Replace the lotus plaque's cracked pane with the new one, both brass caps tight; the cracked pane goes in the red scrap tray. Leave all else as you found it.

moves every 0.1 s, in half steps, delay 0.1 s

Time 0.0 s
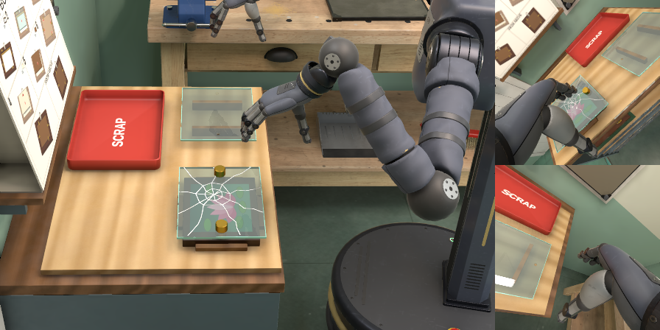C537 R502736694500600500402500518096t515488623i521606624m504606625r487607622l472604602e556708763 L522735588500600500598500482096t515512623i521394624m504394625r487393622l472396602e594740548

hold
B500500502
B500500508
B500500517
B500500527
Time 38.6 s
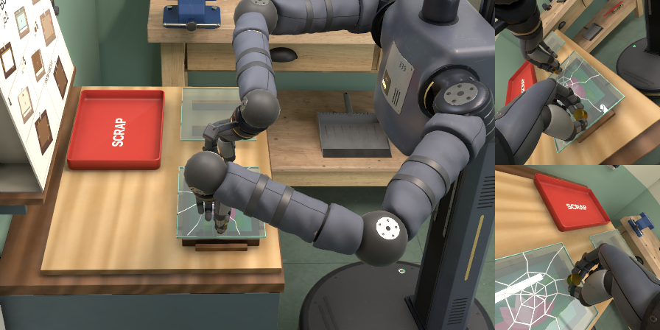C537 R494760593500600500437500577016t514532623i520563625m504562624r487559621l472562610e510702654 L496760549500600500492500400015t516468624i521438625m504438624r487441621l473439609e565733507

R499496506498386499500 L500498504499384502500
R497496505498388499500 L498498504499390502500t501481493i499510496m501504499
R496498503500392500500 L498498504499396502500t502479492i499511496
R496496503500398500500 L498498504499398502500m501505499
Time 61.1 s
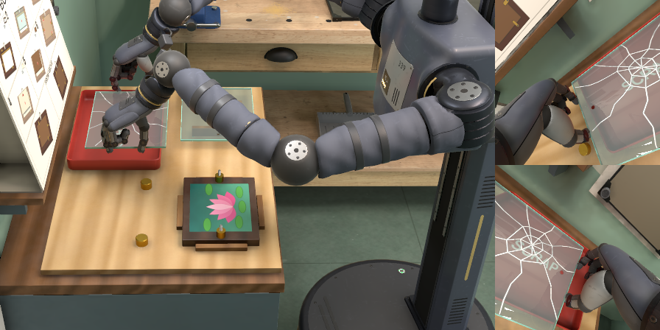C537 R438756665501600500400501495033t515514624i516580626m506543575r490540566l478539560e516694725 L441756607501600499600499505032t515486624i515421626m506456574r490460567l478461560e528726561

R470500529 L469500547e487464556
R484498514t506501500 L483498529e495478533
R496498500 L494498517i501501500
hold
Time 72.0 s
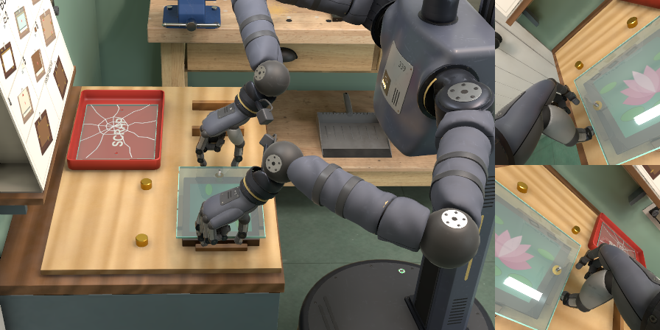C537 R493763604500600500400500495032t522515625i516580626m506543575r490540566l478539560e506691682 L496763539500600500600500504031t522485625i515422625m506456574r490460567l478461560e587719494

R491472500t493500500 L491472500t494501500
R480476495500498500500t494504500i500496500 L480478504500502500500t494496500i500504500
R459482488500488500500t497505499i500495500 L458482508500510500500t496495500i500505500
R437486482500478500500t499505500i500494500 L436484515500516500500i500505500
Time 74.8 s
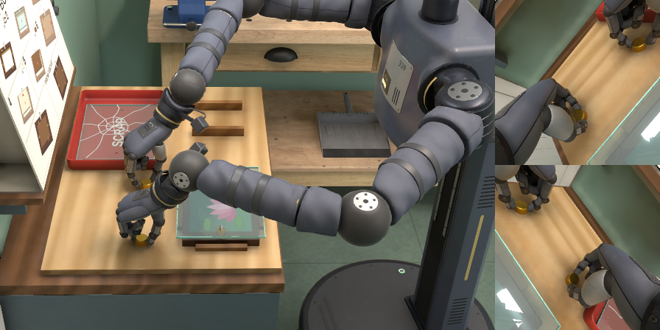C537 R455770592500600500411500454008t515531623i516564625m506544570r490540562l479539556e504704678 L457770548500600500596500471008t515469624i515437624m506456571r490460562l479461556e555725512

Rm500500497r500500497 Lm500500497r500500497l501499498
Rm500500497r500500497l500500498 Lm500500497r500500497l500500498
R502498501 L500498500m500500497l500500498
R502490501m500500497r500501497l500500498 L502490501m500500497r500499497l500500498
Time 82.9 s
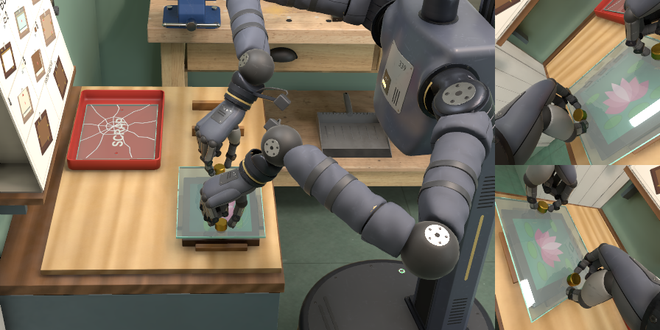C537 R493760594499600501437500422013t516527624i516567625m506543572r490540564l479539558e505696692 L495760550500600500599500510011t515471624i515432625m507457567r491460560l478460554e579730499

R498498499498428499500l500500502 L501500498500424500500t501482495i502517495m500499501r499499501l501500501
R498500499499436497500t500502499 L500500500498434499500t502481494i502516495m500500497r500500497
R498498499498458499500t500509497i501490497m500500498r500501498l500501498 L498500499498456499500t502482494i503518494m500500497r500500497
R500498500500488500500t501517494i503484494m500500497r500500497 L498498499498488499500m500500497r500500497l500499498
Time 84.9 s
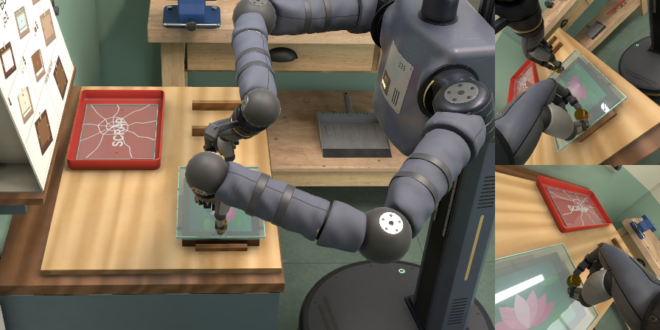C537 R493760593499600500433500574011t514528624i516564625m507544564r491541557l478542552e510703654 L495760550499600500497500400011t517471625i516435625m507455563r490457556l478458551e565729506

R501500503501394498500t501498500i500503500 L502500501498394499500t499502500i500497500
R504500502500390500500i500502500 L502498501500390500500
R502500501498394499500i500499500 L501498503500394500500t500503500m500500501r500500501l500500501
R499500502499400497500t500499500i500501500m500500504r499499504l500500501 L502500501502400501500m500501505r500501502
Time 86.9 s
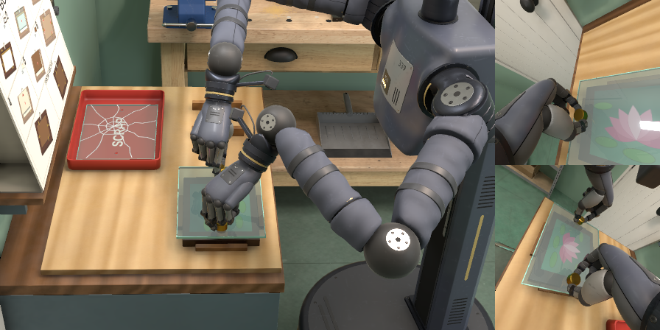C537 R493760594500600500479500402007t516532624i515564625m507543567r490540559l479540553e505699696 L495760550500600500583500556007t515469624i515437625m507456567r490459559l479460553e568737507

R501496503 L502496501t502486496i502513496m500500497
Lt502487496i502512496r500499498l500499499
Rm500501498r500501499l500501499 Lt502489497i502511497m500499498l500499499
Lt501490497i501509497r500499499
Lt501491498i501508498r500499499l500499499
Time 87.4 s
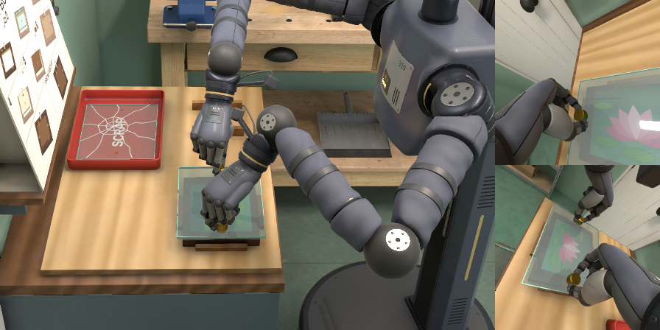C537 R493760594500600500479500402007t516532624i515564625m507544563r490542557l478541551e505699696 L496760550500600500583500556008t515469624i515437625m507456563r490458556l478459551e568737507

R500496500500518500500m500501499r499501499 L502498501500518500500t501492498
R502498501500546500500e501490494 L502498501500546500500t501491498
R502498501500564500500e498506490 L502498501500566500500
R500498500500574500500e496506476 L502498501500574500500t500493498i501507498
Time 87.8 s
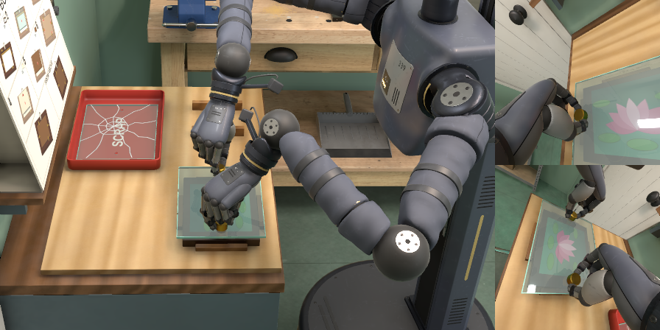C537 R494760594500600500454500411008t515532624i515564625m507545562r490542556l478542551e505699695 L496760550500600500595500531008t516469624i515436625m507455563r490457556l478458551e574736503

R499498502500588500500 L502498501501586498500t500494498i501506498
R499496502502598501500 L502498501501598498500t500495498m499500501r499500501l501500501e544476475
R500496500502602501500 L500498500502602501500i501507498
R499498502500604500500 L500498500502602501500t500490498i502512497r500500501
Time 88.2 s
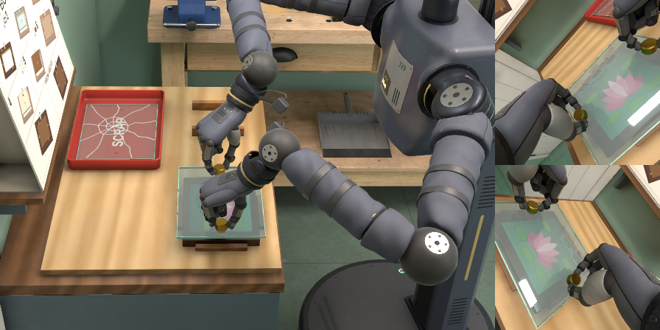C537 R493760593500600500408500460008t515531624i516563625m507545562r490542556l478542551e505697683 L496760550501600499593499464009t516470624i515436625m506455563r490458557l478458551e582732498

R499496502500604500500 L500498500502602501500t501483495i503518494
R499496502502606501500 L499498502500604500500t501482494i503519493
R499496502502608501500 L499498502500608500500i503519494r500499499
R499498502500614500500 L501498503500614500500t500484495i503517495m500500499
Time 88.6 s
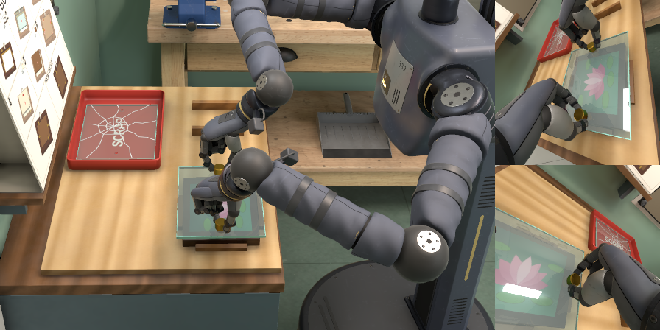C537 R493760593500600500407500536008t514531624i516563625m507545562r490542556l478542551e507698664 L496760549500600500543499410007t516469624i515437625m506455564r490457557l479458551e574733502

R499498502500608500500t501513496i502488496 L501498503502610501500t500489497i502512497r500500499e420490543
R501498503502572501500t501504499i501497499 L501498503500574500500t500497499i501503499m500499500r500501500
R501498503502522501500t501499500i500501500 L501498503498522499500t500501500i500499500m500500501
R501496503500454500500t502498500i500503500 L501498503497456501500t500502500i500497500
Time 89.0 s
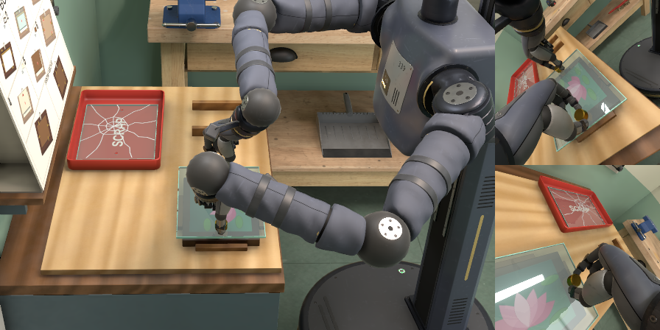C537 R493760593500600500437500577010t513529624i516563625m507545562r490542556l478542551e510702653 L495760550500600500493500400010t517471624i516436625m506455563r490458557l479458551e563732508

R501496503500404500500t502498500i500503500 L502498501497406501500t500502500i500496500
R501498503500388500500t501499500i500502500 L504498500500388500500e587494452
R501500503500390500500 L502498501502390501500i500499500
R501502503498396499500 L499500502500396500500t499502500m500501503r500501502l500501502
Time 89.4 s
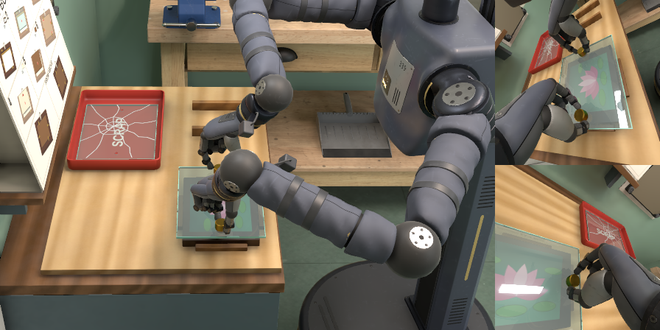C537 R493760594500600500401500515014t515527624i516566625m507545562r490542556l478542551e506697668 L496760549500600500561499421014t517473624i516433625m506456564r490458557l479458551e578731499

R499500502498400499500 L499502502500400500500i500499500m500500506r500502506l500501503
R500500500501400498500t500499500m500500501r500500501 L501500503502402501500m500501507e513522502
R502500501500396500500m500499505r500498503l500499503 L501500503501398503500t499501500i499499500l501503503e487558522
R502502501498396499500t500504501i499499501m499498512r500498510l501497508e503506575 L500500500500396500500t499495500i499504500m500500505r500500505l501502506
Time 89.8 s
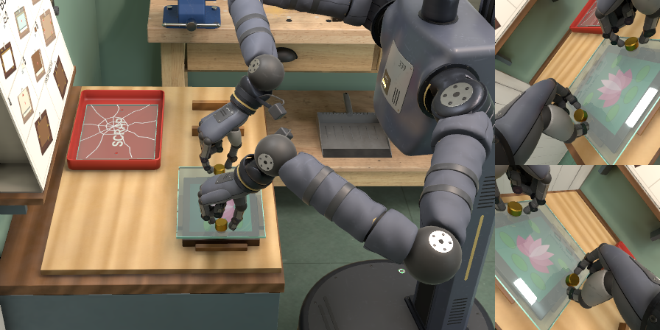C537 R493760594500600501417500444014t515526624i516566625m507545564r490542557l478541552e505697687 L496760550500600500598500482015t516474624i516431625m506457571r490460562l479460555e582735499

R499502502498406499500i499498501e505496556 L498500499500404500500e452534534
R498498499498420499500t501502500i500499500r500500506l501499505 L498498499500418500500i500505500
R500498500498426499500t501509497i501490497m500501500r500501500l500501500 L500500500498424499500t501495499i501505499l500499500
R501500498498444499500t500501500i500496500m500501500r500500501l500500501 L500500500498442499500t501488496i502512496m500500498r500500497l500499498
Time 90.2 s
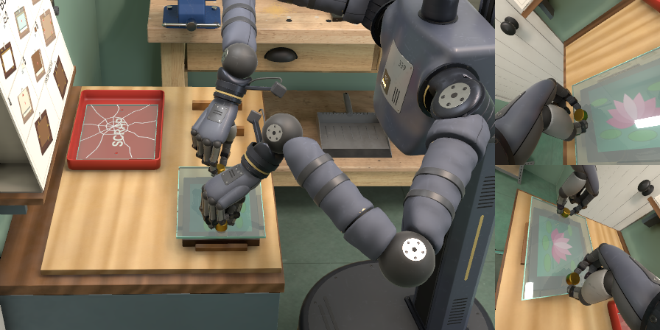C537 R493760594500600501465501406009t515530624i515566625m506543574r490541565l479539559e505698695 L496760550499600500590500543010t515471625i515435626m506456574r490460566l479461560e572741506

R500500500498470499500t500503499i500496499 L500500500499470497500t502482494i503518494m500500497
R500498500500508500500t500511497i502489497m500500499r500500499l501500499 L502500501499510497500t503481494i503518494m500500497r500500497l501500497
R502502501500546500500t501518494i503483494m500500497r500500497l501500497e500498496 L503500499498546499500t503485496i502514496m500500497r500500497
R503500499500568500500e496524491 L503498499500568500500t502491498i501508498m500500497r500500497l501500498
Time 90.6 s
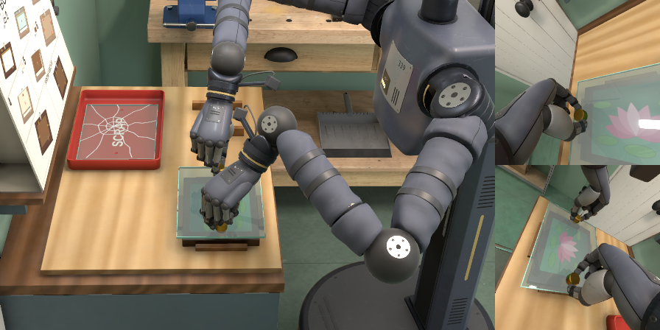C537 R493760594500600500463500407008t514531624i515564625m506544572r490541564l479539558e505699696 L496760550500600500591500541008t516469624i516436625m506456570r490460563l479461557e572741506

R503498499500578500500t503518494i503482494m500500497r500500497l501500497 L502498501500580500500m500500497r500500497l500500498
R500498500500590500500t504518494m500500497r500500497 L499500502500590500500t499490497i501511497m500500497r500500497l500500498
R500498500500600500500m500500497l501501498 L500500500502598501500t499488496i501513496m500500497l500500498e543458468
R498498499500602500500i502482494m500500497r500500497l500500498 L501500498503602499500t500487496i502514496m500500497r500499497l500499498e525446472
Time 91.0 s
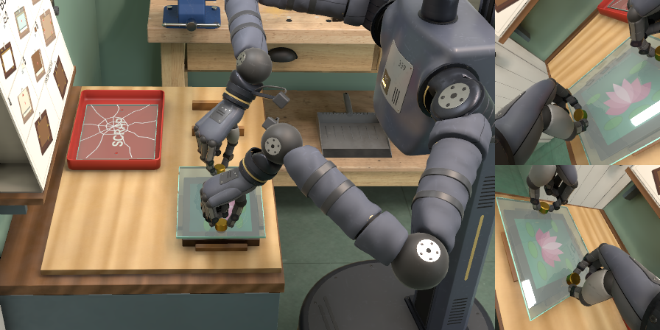C537 R494760594501600500415501447007t513532624i517564625m506544568r490540561l479539555e504700687 L496760550501600499598499479008t516469624i515436625m506456567r491460559l479461554e581736500

R498498499502602501500 L499498497502602501500t500486496m500500497l500499498
R498498499502604501500t505519494m500500497r500501497l500500498e507508401 L498498499502602501500t500485496i503516495
R498498499502606501500 L498498499502604501500m500499498r499499499l500499499
R497498501502610501500t505518495i501485495m500500497r500501498l500501498e522492399 L499498502500610500500t500487496i502513496r499499499l500499499
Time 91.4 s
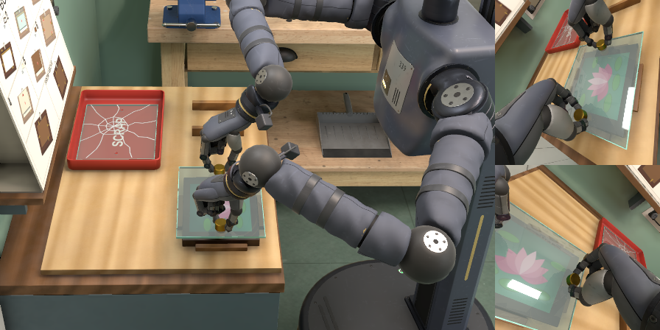C537 R494760594501600499402501520008t513531624i516563625m506544565r490541558l479539553e506701668 L496760550500600500557500418007t516469624i516436625m506456563r490459557l479459552e578732500

R497498501502616501500t506517495i501487496m500501498r500501498 L499498502500616500500t499489496i501512496
R499498502502604501500t503510497i500492497r500501499 L499498502500606500500t499493498i500507498
R499498502503566499500t500502500i501499500m500500501r500500501l500499501 L498498504501566498500t500499500i501501500
R499498502500510500500t500499500i501501500 L500498504498510499500t500501500i501499500r500500501l500501501
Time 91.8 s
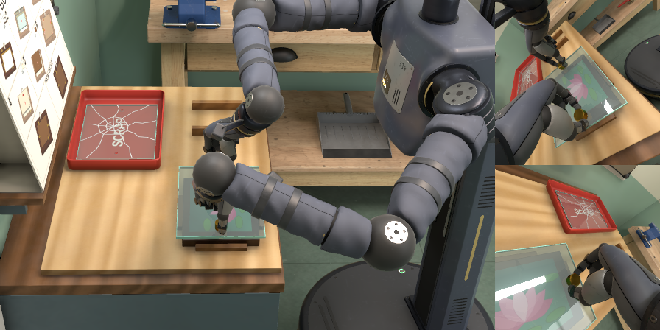C537 R493760593500600500437500577010t513530624i515563625m506545563r490542557l478540552e510703653 L495760549500600501492501400009t517470624i515436625m507455563r490458557l478459551e563733508

R499498502500444500500t500498500i501503500 L501498503498444499500t499502500i501497500
R499498502500400500500t501498499i501504500 L504498502498400499500t499502500i500496500
R501498503500386500500i500503500 L504498502500386500500t500502500i500496500
R501500503500388500500t500499499i500501500 L502500501500388500500i500498500e573486463
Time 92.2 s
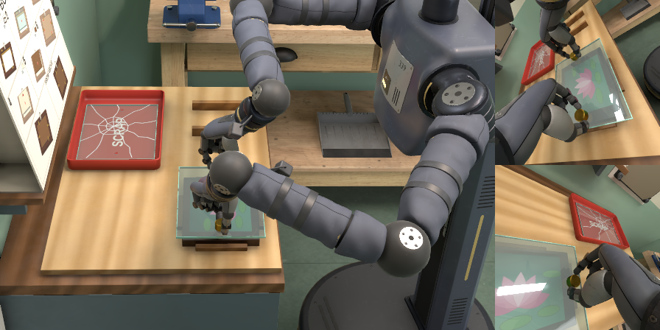C537 R493760593500600500405500530014t513527624i517567625m506544564r490541558l478539553e507698665 L496760550500600499548499412014t517473625i516432625m507455563r490458558l478460552e575733501

R501500503501394498500i500499500 L499500502500394500500t499502500i499500500m500501505r500501503l501500502
R502500501501398498500t500498500i500499500m500500502r500499501l501500501 L501500503502400501500i499500500m500501506r500503503l500500503e530498488
R500500500498396499500i499501500m500499505r500499504l500500503 L501500503502400501500m500500507r500501506l500501503e504538511
R500502500498392499500t501499501m500499507r500499504l501500503 L500500500500394500500t499501500m500500506l500500502e476564530
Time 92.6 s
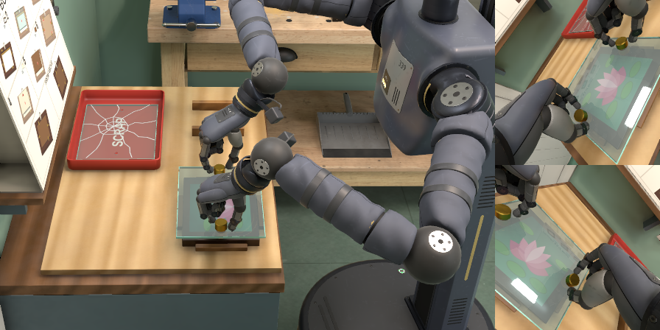C537 R494760594500600501410500455015t513525624i516567625m506544567r490540559l478539554e505697684 L496760550500600500595500469016t516475625i515432625m507456568r490461561l478460555e582734499

R499500502498396499500t502503501i499497501m500500508r500500507l500500506e506492568 L498500499500394500500t499495500i500505500m500500506r500499505l501501505
R499500502498410499500i499497500 L497500501500408500500i500505500
R498496499498422499500t501505500i500495500l500500503 L500500500500420500500i500505500
R498498499498432499500t500505499i500495498m499500500 L501500498498430499500t500495499i500505499m499500500l501500500
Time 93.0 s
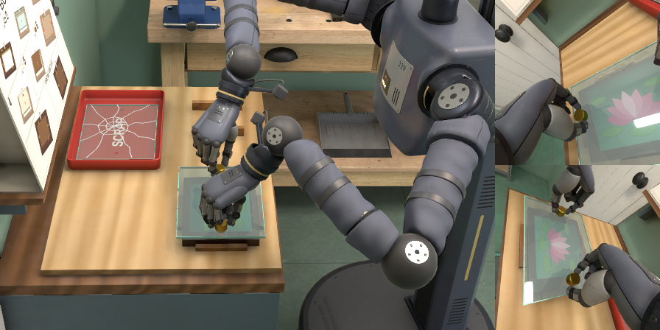C537 R493760594500600501458501409012t515528625i515567626m506544574r490540566l478539560e506697695 L496760550499600501593500536010t515471625i515434626m507456574r490460566l479461560e573742506

R498500499498454499500t501510497i502488497m500500497r500500497l501501498 L500500500498454499500t502489496i502512496m500500497r500500497l500500498
R500500500498482499500t502517495i503483494e500502504 Lt502483494i503517494l501500497
R502498501500522500500t501517494i503482494m500500497l501500497e502484496 L502500501501524498500t502488496i502512496m500500497r500500497
R504498500500556500500t501518494i503481493m500500497r500500497l500500498e499500493 L502498501500556500500t502488497m500500497r500500497l501500497
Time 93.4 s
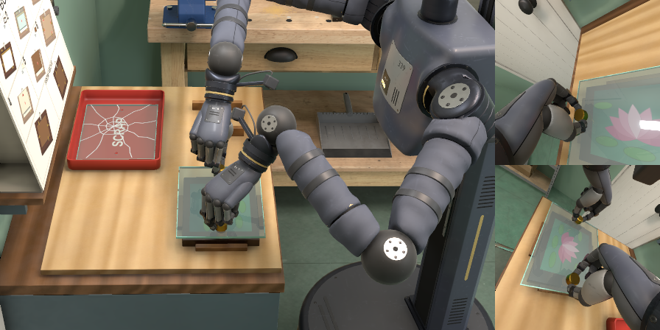C537 R493760594501600500471500404008t515531624i516564625m506544571r490540563l479540557e505698696 L495760550500600500588500548008t514469624i516437625m507456571r490460563l479461557e570743508

R504498500499570502500m500500497l500500498e496522487 L504496502500570500500t502493498i501506498m500500497r500500497
R502498501499582502500i502482494m500500497r500500497l500500498 L502498501500582500500m500500497r500500497l500500498
R500498500500594500500t504518494m500500497r500500497l501501498 L500498500500594500500i501507498m500500497r500500497l500500498
R498496499502602501500 L502498501502600501500m500500497l500500498e536452469
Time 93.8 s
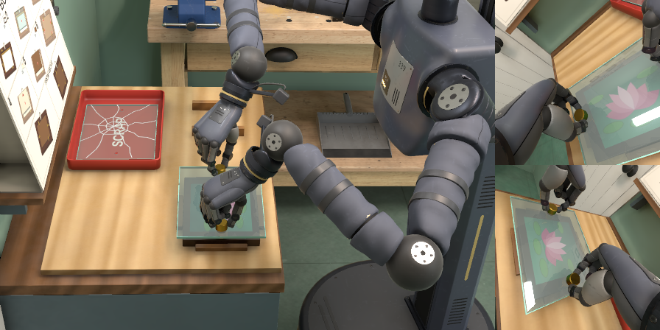C537 R494760594501600500423500437008t514531624i515563625m506544568r491540560l479540555e505700690 L496760550501600499600499491009t515470624i516436625m506456568r490460560l479461554e580739502

R498496499502602501500m500500497r500501497l500501498 L502498501502600501500t501491498i501508498m500500497r500499497l500499498e519448476
R498496499502602501500e504502408 L500498500502600501500t501489497i501511497m500500497l500499498
R500498500500604500500t503518494i503483494m500500497l500500498 L499498502500604500500t501487496i502513496
R500498500502606501500t503517494m500501498r499501498l500501498 L499498502500606500500t501485495i502514495m500499498r500499499l500499499
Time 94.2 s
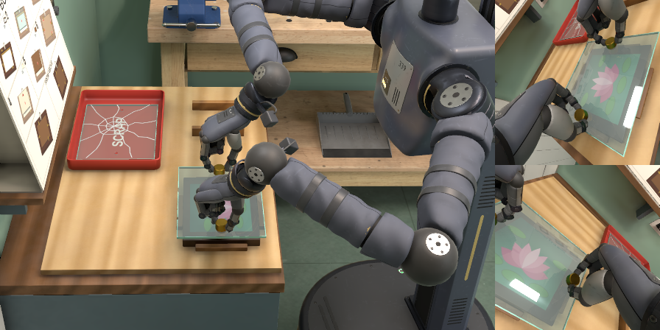C537 R493760594501600499400501506008t515531624i515563625m506544564r491541557l479541552e505700672 L496760549500600499568499426008t516470624i515436625m507456564r490459557l479460552e579734500

R500496500502612501500e522502403 L501498503502612501500t501483495i503516495
R500498500502618501500t503517495i502485495m500501499 L501498503502618501500
R500496500502594501500t502508498i501493498e523508433 L501496503500594500500t500492498i501507498
R499496502500552500500t501500500i500501500m500499501r501500501l500499501 L501496503498552499500t500501500i499500500m500501501r500501500
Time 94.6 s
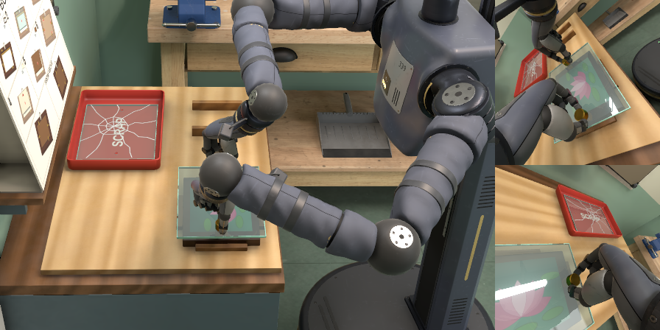C537 R494760593500600500433500574009t514530624i515563625m507545563r490542556l478542551e510702654 L495760549500600501497501400009t516470624i516437625m507455563r490459557l478459551e564734508

R499496502500488500500t500499500i500502500m500499501 L501496503498488499500t500502500i500498500l500501500
R499498502501426498500t501498500i500503500 L502498501498426499500t500502500i500497500
R499498502500392500500t501498500 L502500501500392500500
R501500503500386500500 L504500502500386500500
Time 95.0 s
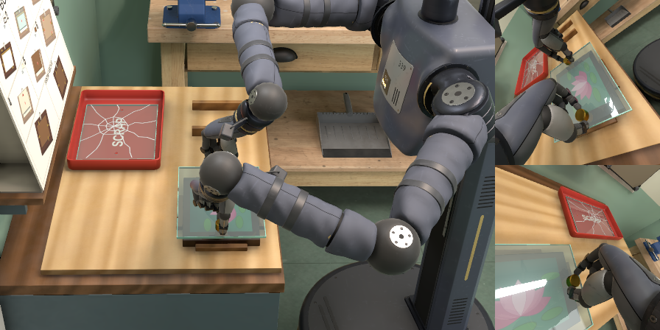C537 R493760593500600500410500543013t515527624i515566625m507544564r491542557l478541552e508698662 L495760549500600500535500406013t516473624i516434625m507456564r491460557l478460551e572735503

R501500503501388498500 L501500503500390500500t500501500m500500501r500500501l500500501
R499500502501394498500t500499500i500501500m500499503r499499502l500500502 L501500503499394502500m500500503r500500503l500500503
R500500500498396499500i500502500m500500506r499499504 L501500503499398502500t499502500i500499500m500500506r500501503l501501503e521518497
R502500501498394499500m500500506l501499505 L502500501500394500500m500500506r500501503l501501503e491554522
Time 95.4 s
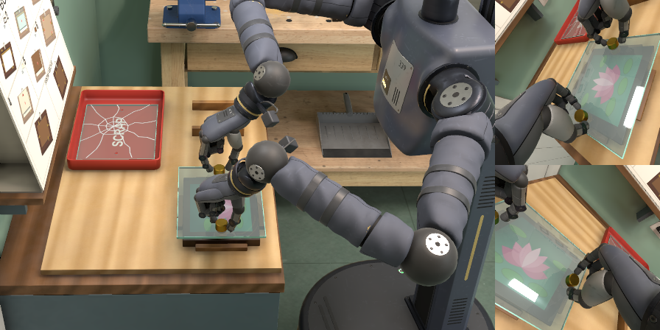C537 R493760594500600501406500467014t514526624i515567625m507543567r490541559l478541553e505696681 L496760550500600499591500458014t516474624i516433625m507456567r491460559l478460554e582735499

R501500503498390499500t501502500i500499500m500500508r500499507l501498506e502502584 L500500500502390501500t499498500i499500500m500500508r499500507l501501506
R499500502498400499500t501505500i500497500e507488562 L498500499502400501500t499496500i499503500e456536534
R498498499498416499500r500500504 L498498499500416500500
R499498497498426499500t500501500i500499500 L500500500499424497500t500497500i500503500
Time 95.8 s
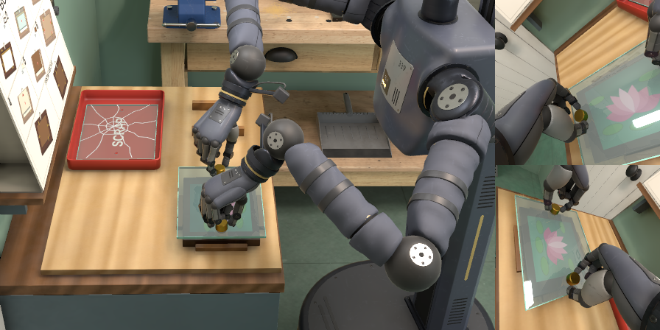C537 R493760594500600501451501413011t515530624i515567625m507543574r490540566l479539559e506695694 L496760550499600501596500528011t515471624i515434625m507457574r490460566l479461560e575744506

R498500499498440499500t500505498i501494498m500500499r500501499l500500499 L500500500498438499500
R497500501498462499500t501512496i502487496m500500497r500500497l501500497 L499502502498462499500t501490498i501509498m500500497r500500498l500499498
R500500500498482499500t501517494i502483494 L502500501499482497500t502483495i503516495r500500497l501500497
Rt501515495m500500497r500500497l501501497 L503500499t502484495i503514495m500500497l501500497
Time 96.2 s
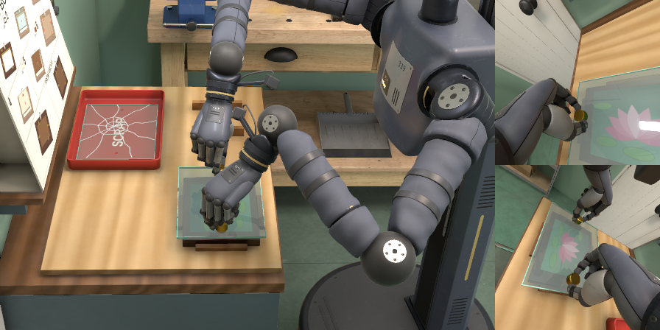C537 R493760594500600500479500402008t516531623i516565624m507543572r490540563l479539557e505699696 L496760550499600500583500556008t515469624i515436625m507456572r490460564l479461558e568746511

Rt501516495i503483495m500500497r500500497l501500497 Lt502483495i503516495m500500497r500500497l501500497
Rm500500497 Li502516495m500500497r500500497
Rm500500497r500500497l500500498 Lm500500497l500500498
Rm500500497l500500498 Lt502482494i502517494m500500497r500499497l500500498
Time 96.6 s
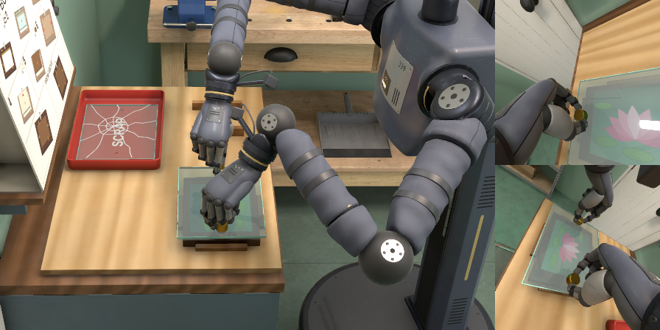C537 R493760594500600500480500402008t516532623i517565625m507543568r490540560l480539554e505699696 L496760550500600500583500556008t515469624i516436625m507456569r490460561l479461555e567745511

Lm500500497l500499498
Rm500500497r500501498l500501498 L501500498m500500497r500499497l500499498
Li502518494m500500497l500499498
Lt503481494r500499498l500499498
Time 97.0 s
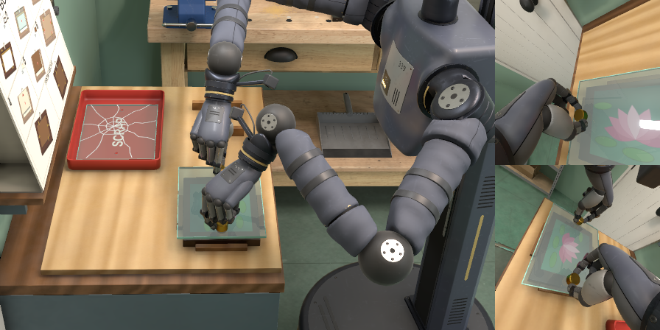C537 R493760594500600500480500402008t515532623i517565625m507543565r490541558l479540552e505699696 L496760550500600500583500556007t515469624i516436625m507456565r490459558l478460553e567745511

Rm500501498r499501499l500501499
Lm500499498r500499499l500499499
R502498501500502500500 L501500498500504500500
R502500501500526500500m500501499r500501499l500501500 L501502498500526500500
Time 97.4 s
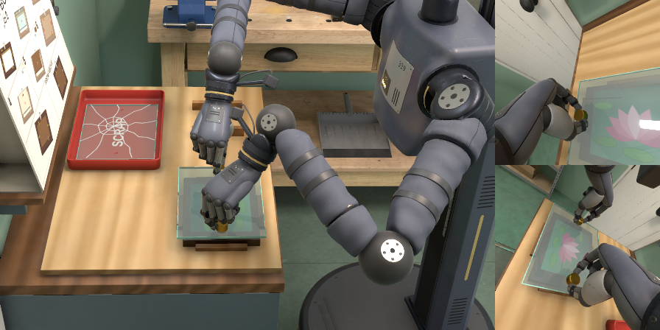C537 R493760594500600500479500402008t515532623i517565625m507544563r490542557l478541551e505699696 L496760550500600500583500555008t516469624i516437625m507455563r490458557l478458551e568745511

R502500501502554501500e500492496 L500500500500554500500t501482494i502516495r500499499
R500500500502568501500e497504487 L501500498500568500500
R500500500500580500500t504515495i501483494r500501499 L501500498502578501500
R500500500500592500500 L500502500502592501500t499484495i502514496
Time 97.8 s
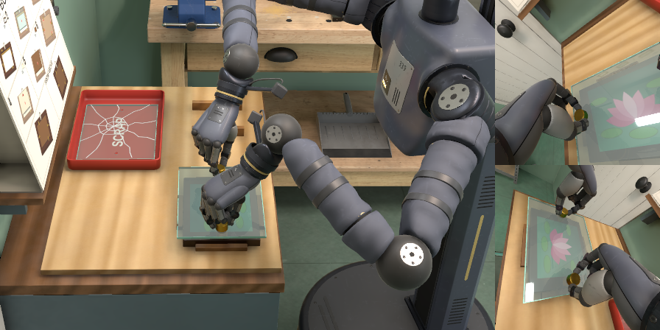C537 R494760594500600500438500422008t515532623i517565625m507545562r490543556l478542551e505698693 L496760550501600500599499513008t517469624i516437625m507455562r490457556l478458551e577743504

R498500499500600500500 L500502500502600501500t499485495e540464469
R498500499500602500500 L501500498502602501500i502513496e523446471
R497500501500602500500 L499500497502602501500t499487496i502512496
R497500501502606501500 L496502498502606501500t498488496
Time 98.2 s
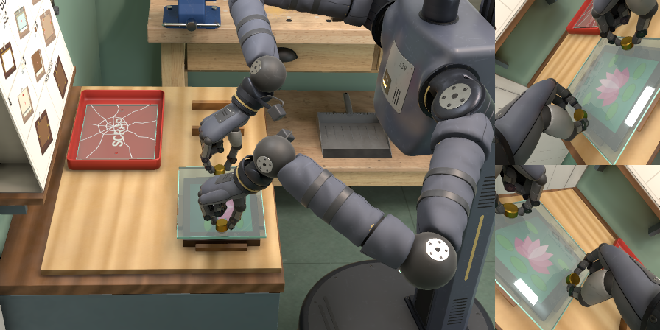C537 R493760594500600499401500483009t517531624i516564624m507545562r490543556l478542551e505696677 L496760550501600499583499444007t517468624i516436625m507455562r490457556l478458551e581735500

R498500499502610501500 L496500498502610501500
R497500501500614500500 L496500500502614501500t499484495i502515495
R497500501500618500500 L497500501502620501500t499482494i502517494
R499500502501598498500t500509498i501493498 L496500503502600501500t499491498i501509498
